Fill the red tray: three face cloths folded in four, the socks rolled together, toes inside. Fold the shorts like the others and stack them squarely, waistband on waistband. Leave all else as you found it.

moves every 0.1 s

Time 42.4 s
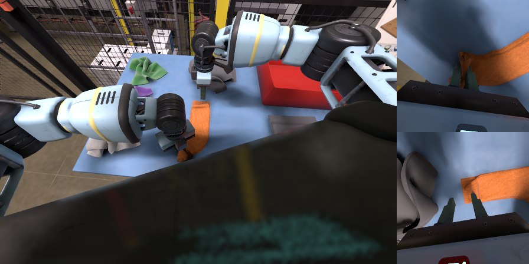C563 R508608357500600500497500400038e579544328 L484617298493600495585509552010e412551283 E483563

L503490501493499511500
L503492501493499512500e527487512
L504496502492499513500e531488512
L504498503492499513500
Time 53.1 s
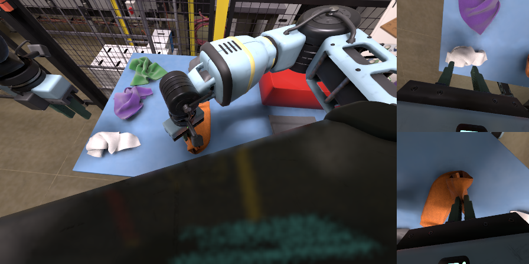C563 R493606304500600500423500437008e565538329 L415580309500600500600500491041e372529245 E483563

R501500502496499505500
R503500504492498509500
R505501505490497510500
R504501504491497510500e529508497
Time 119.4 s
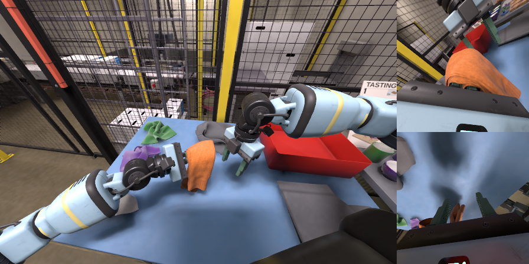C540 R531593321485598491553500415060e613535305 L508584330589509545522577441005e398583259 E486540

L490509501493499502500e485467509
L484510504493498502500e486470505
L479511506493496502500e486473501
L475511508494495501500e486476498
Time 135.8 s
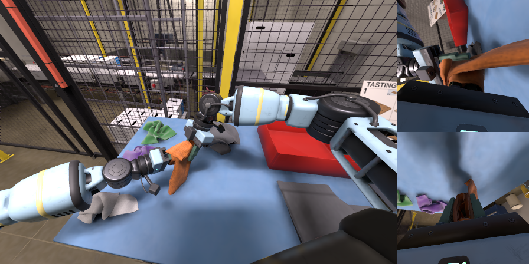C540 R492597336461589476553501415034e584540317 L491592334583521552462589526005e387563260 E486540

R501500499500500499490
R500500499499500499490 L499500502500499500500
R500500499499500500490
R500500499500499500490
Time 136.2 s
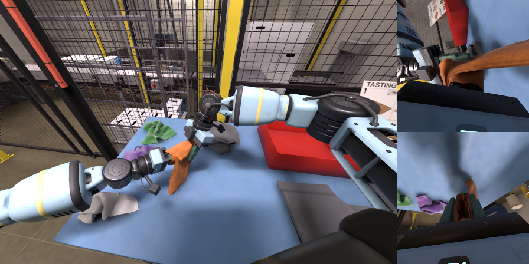C540 R492597336461589476553501415033e583540317 L491592335583521552462589525005e387563260 E486540

R501500499500499500490
hold
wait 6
L498500501501499500510
L498500501501499500505
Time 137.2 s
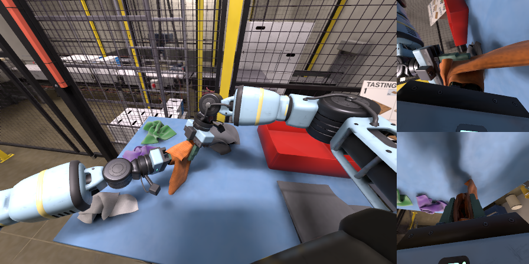C540 R492597336461589476553501415033e584540317 L491592334583520552462589526006e387563260 E486540

hold
hold
R500500498499500499500
hold
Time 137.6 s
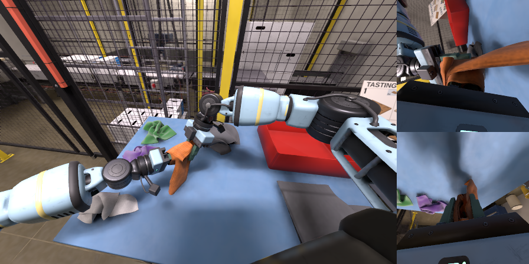C540 R492597336461589477553501415032e584540317 L491591334583520552462589526008e386563260 E486540

hold
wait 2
L495500500
L491499497
R500499498499500500490 L490498495
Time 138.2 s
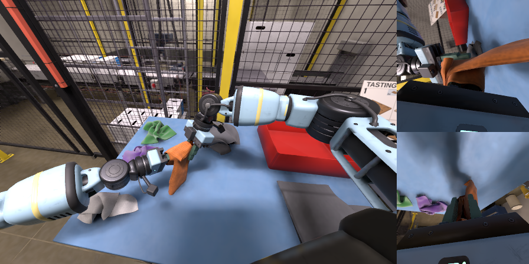C540 R492597336462589476553500415024e583540317 L489591334583520553462589526009e385563258 E486540

R500499500500500500490 L491498494500500501500
R500499501500500500491 L491498494
R500500500500500500493 L491498494500500500497
L491497494
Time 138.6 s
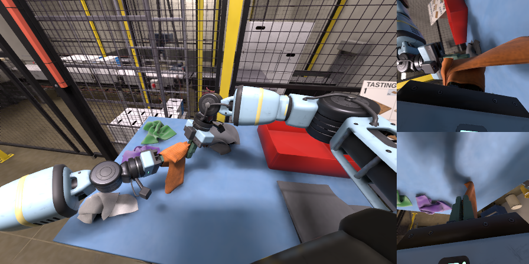C540 R492597335462589476553500415004e583540317 L485590331582521553461589526008e382561255 E486540

R500500500500500500495 L491498494
L495499497500501500504
hold
L500499500500500500500
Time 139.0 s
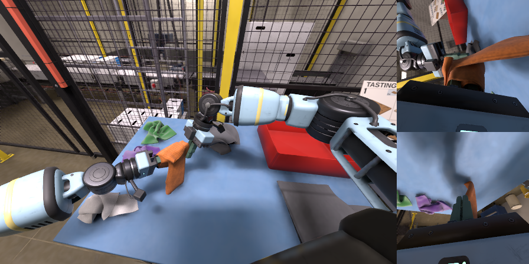C540 R492597335462589476553500415002e583540317 L483590330583521552462589526008e380562253 E486540

hold
hold
hold
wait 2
L504501503
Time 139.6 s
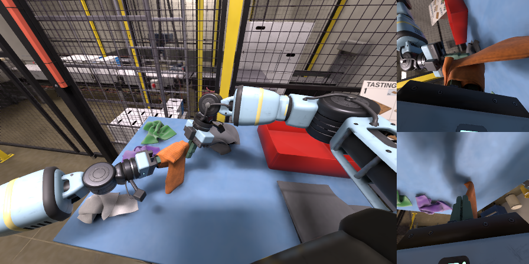C540 R492597335462589476553500415002e583540317 L483590330583521552462589526008e380561253 E486540

L508502505
L510503506
L510503506
R500500500 L510503506
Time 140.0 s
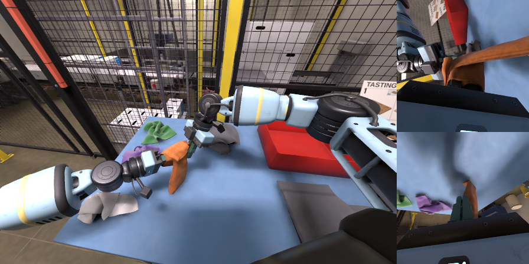C540 R492597335462589476553500415002e583540317 L486591332583521552462589526008e383562256 E486540

L510502506
L510502507
L510502506
hold
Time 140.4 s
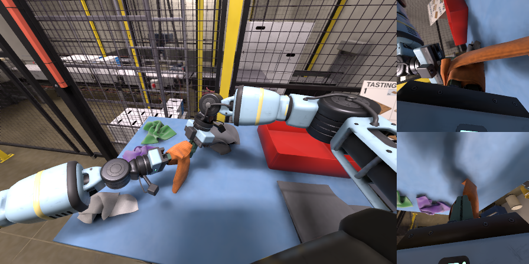C540 R493597336462589476553500415002e584540317 L490592335583521552461589526009e386562259 E486540

L504501502
hold
hold
R496499497499499501515
hold
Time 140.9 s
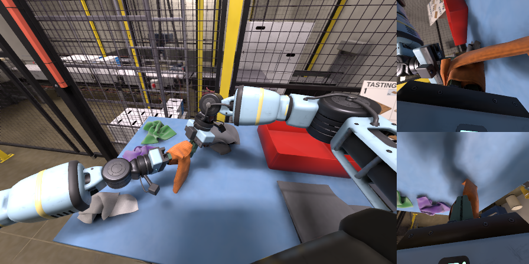C540 R493597336462590476553500415004e584540317 L490592335583521552461589526009e386563260 E486540

hold
R498499498500500501500
R498499499500500501518
hold
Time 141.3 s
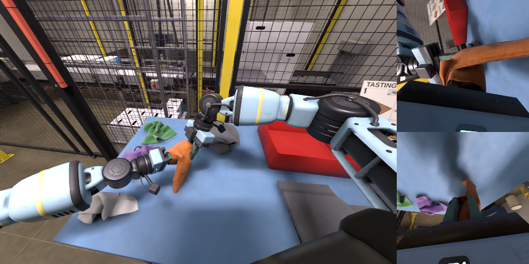C540 R493597336462589476553500415031e584540317 L491592335582521553461589526009e387563260 E486540

hold
hold
R499500499500500500518
hold
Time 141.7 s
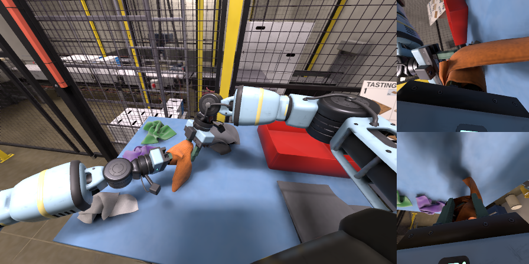C540 R492597336462589476553500415049e583540317 L491592335583521552461589526008e387563260 E486540

hold
hold
R500500500500500500518
hold
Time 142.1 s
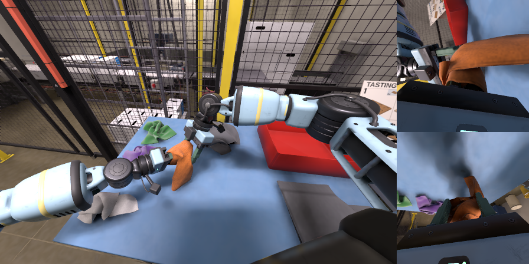C540 R492597336462589476553500415066e583540317 L491592335583521552462589526008e387563260 E486540

hold
hold
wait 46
R500500500500500500503
R502501502503500496500
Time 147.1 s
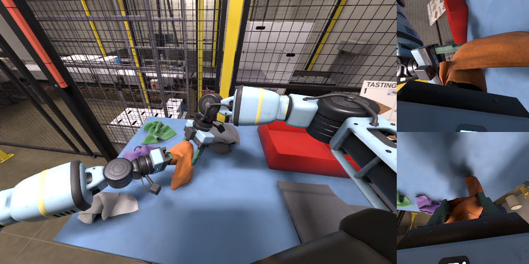C540 R492597336462589476553500415071e583540317 L491592335583521552462589526008e387563260 E486540

R504504503506500490505
R505505503508500487500
R505504504508500488500
R503502503505500492500
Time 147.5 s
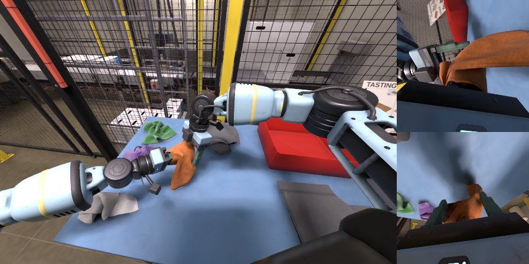C540 R494599337477596486553500416076e579535318 L491592335583521552462589526008e387563260 E486540

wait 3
R500500500
hold
R500500500500500500490
R500500500500500500490
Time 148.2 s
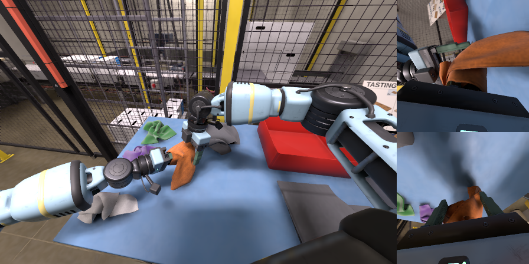C540 R495599337480597487553500415075e577534318 L491592335583521552462589526008e387563260 E486540

R500500500500500500490
R500500500500500500496
hold
hold
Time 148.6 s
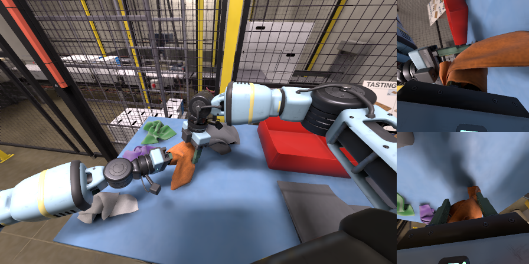C540 R495599337480597487553500415062e577534318 L491592335583521552462589526008e387563260 E486540

R500500500500500500490
hold
R500500500500500500497
hold
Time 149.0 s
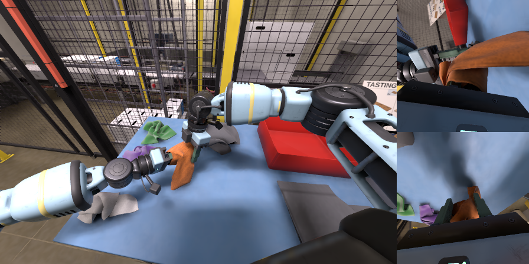C540 R495599337480597487553500415049e577534318 L491592335583521552462589526008e387563260 E486540

R500500500500500500490
hold
R500500500500500500497
hold
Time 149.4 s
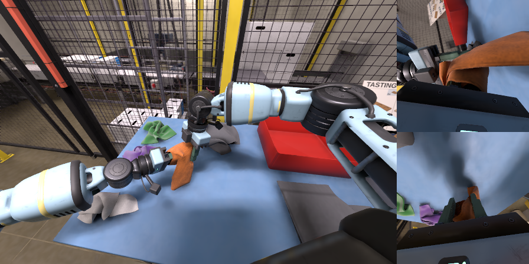C540 R495599337480597487553500415036e577534318 L491592335583521552462589526008e387563260 E486540

R500500500500500500490
hold
R500500500500500500497
hold
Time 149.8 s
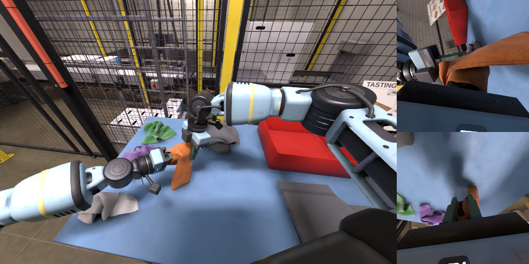C540 R495599337480597487553500415024e577534318 L491592335583521552462589526009e387563260 E486540

R500500500500500500490
hold
R500500500500500501497
hold
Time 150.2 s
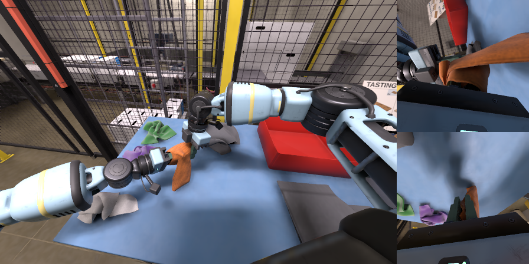C540 R495599337479597487553500415012e578534318 L491592335583521553461589526009e387563260 E486540

R499500500500500500500
R499500500500500500494
R499500500500500500494
hold
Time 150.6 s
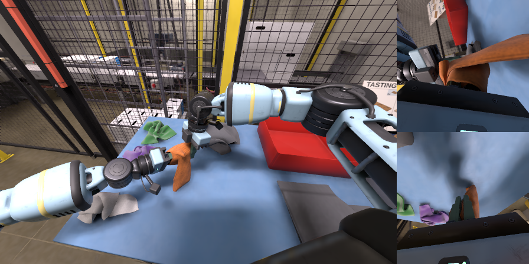C540 R495599337479597487553500415006e578535318 L491592335583521553461589526009e387563260 E486540

hold
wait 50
L498499498
L496498497
R500500500500500500490 L494498497
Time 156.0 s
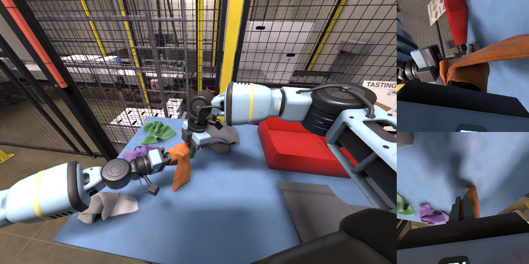C540 R495599337479597487553500415006e578535318 L490591334583521552462589526008e386562259 E486540

L494499497
L494499496
L494498496
L494498496
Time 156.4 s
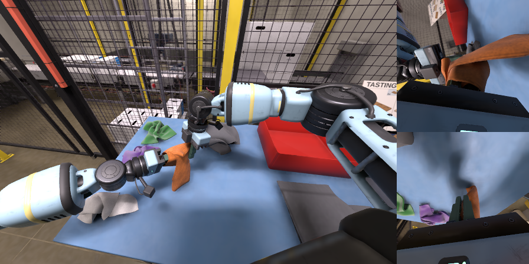C540 R495599337479597487553500415005e578535318 L487591333583521552462589526008e384562257 E486540

L494499497
L496499498
hold
hold
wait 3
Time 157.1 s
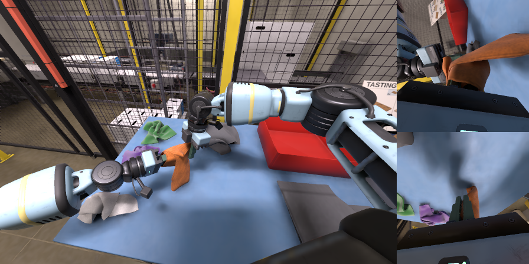C540 R495599337479597487553500415005e578535318 L486590332583521552462589526008e383562256 E486540

L501501501504501503500
L502501502508502505503
L503501502509502506500
L503501502509502506500
